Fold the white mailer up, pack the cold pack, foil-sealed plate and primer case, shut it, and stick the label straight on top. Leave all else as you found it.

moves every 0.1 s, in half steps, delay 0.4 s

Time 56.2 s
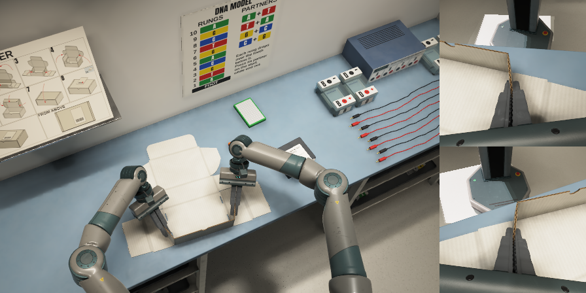C559 R539916428485580443403498523002e620850421 L476916407547580463437501423003e420850350

hold
L502498501
hold
hold
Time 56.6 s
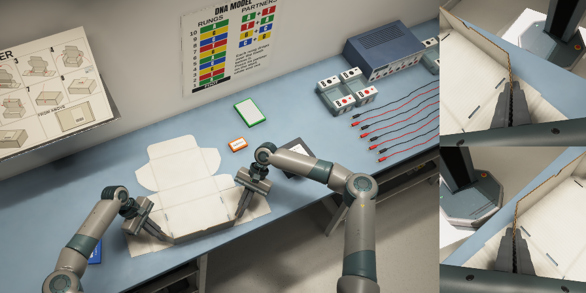C559 R542916427467579449414498551002e637851419 L474916404556580479463502407002e410850338

R503488503504504493524 L497488503501498506524
R509474510507506494500 L489474505502496508500
R523442529 L465444510504496507500
R537418543505508497500 L447418513504492507500
R544420545501538485500e536444489 L438420509493462512500e480450468
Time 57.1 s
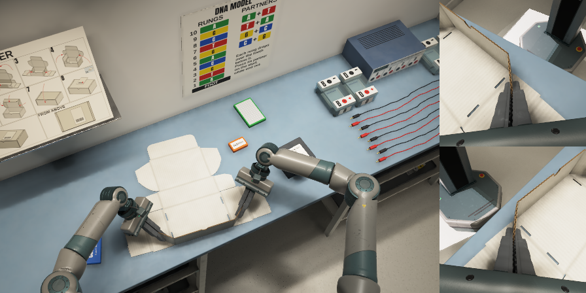C559 R542916427467579449415498552002e637851419 L474916404557580479463502407002e409850338

R548444536496574474500e561440481 L440442500482426519500e469448448
R548466530491606463500e574438474 L445466493471394523500e463448433
R550478527490620459540e571440471 L445478493467380524540e465450430
R545490532488626458540e552442475 L444492497465374525540e476450444
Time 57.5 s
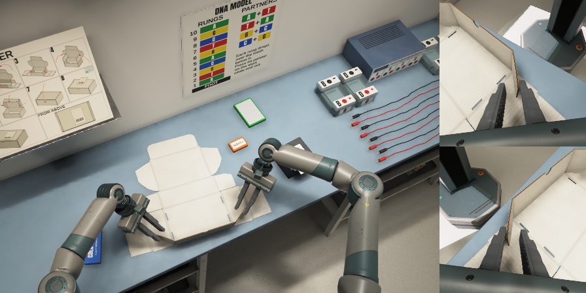C559 R545907432467582453417498555026e641844418 L469907406555582483467502406026e407844335

R542504537488628458540e532442480 L445504503465372525540
R534518537488626458519e504446491 L449518510465374527519
R527528537488624458500e485446497 L458528512465376525500
R520538530488622460500e461452507 L466538512465378525500
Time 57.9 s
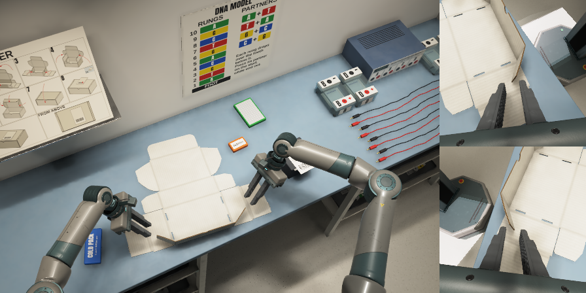C559 R553901437462587470461514591050e653834413 L459901406549587499523486404050e401836323

R516546523490622459500e442456514 L476546510465378525500
R510550516490620459500e426460518 L483548508467380526500
R508550508490616459500e412468521 L490550502469384526500
R505542505492598467500e418478520 L494542499475402523500
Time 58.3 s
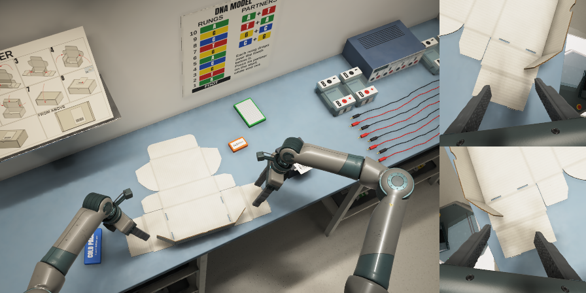C559 R558904443469595489533522592084e653825412 L451905407531594510581479446084e401828322

R502526501495562479500 L498526499483436514500
hold
R501500498500510498500
R501498496
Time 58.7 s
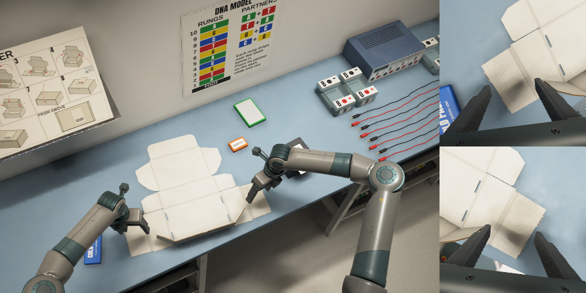C559 R560913446487599497586512550084e641819415 L448913409512599506599488512084e407823331

hold
hold
R502520500500498500500 L503520495
R502538500 L506538492
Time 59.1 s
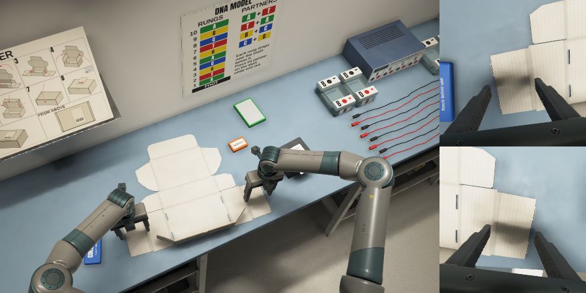C559 R560915446494600498595507531084e638818415 L448915409506600502594494532084e409822334

R502546500 L506546492
R500540498 L505538495
R491522496 L513524501
R481508490 L522508505502498500500
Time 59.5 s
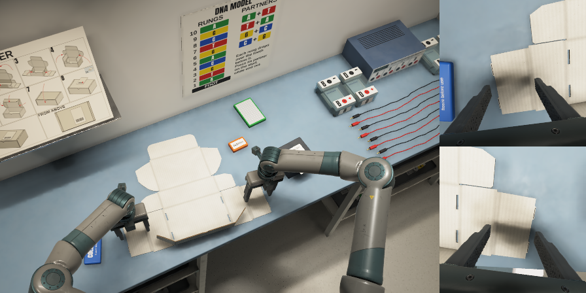C559 R560916446493600498595507531084e638818416 L448916409506600502595494532084e409822334

R481502490 L522500505
R486496493 L517494504
R491482496 L511480502
R490466494e497484497 L513466501
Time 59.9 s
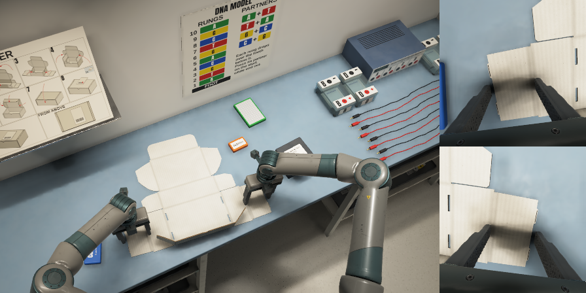C559 R559922446494600498595506532084e636822417 L449922408506600502595494532085e409826335

R486450491e495476495 L517452502
R481444488e491474496 L523446503
R472444486499498506500e491476496 L530444507502502493500
R466446486496498509500 L535446510504502491500
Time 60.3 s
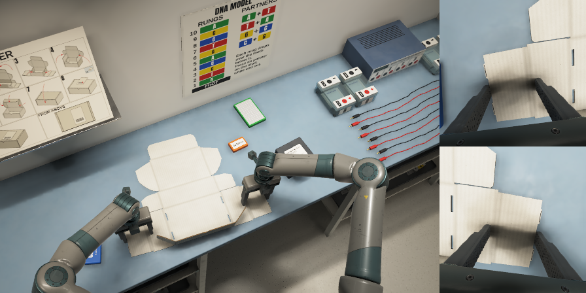C559 R558922446495600498595505532085e635822417 L450922409505600502594495533085e410825336

R459450485495498514500 L540448513505502486500
R457454484494500518500 L542454513506500482500
R464468486495500515500 L536468512505500485500
L524482507
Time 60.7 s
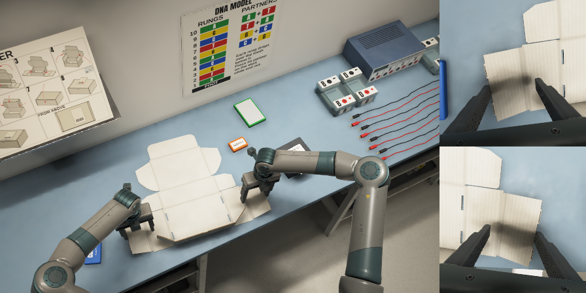C559 R556913445494600498595506532085e634816416 L453913409505600502594494533086e411821335

R499498496499500502500 L506500499501500498500
R517516502501500496500 L490516492499500504500
R530534507504500491500 L474536488496500509500
R535546510505500488500 L470546487496500511500
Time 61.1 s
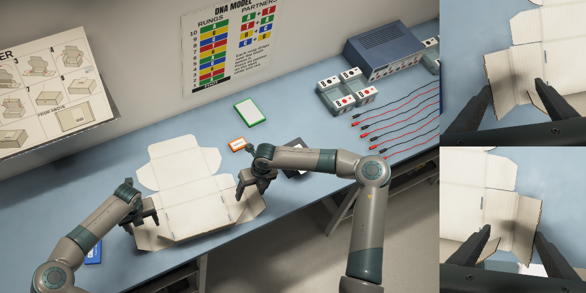C559 R550906443488599496594513532084e634815415 L458906411512599505594487532085e411820335

R531544509504500491500 L472544488e502514508
R522534505 L482534492499500504500
R517516504 L484516492
R517504502 L486504493
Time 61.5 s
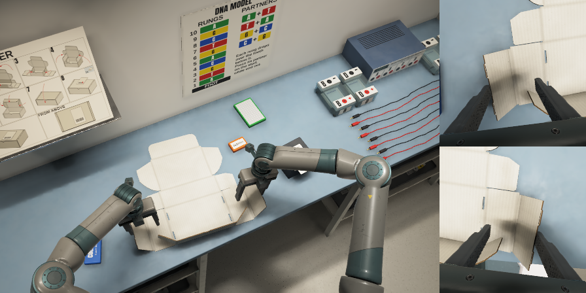C559 R552909444490599496594510532084e635816416 L456909411509600504594490532084e411821335

R517498504e506498499 L484498492
R516494508 L483492496
R499480531 L481478523
R478466555 L485466557
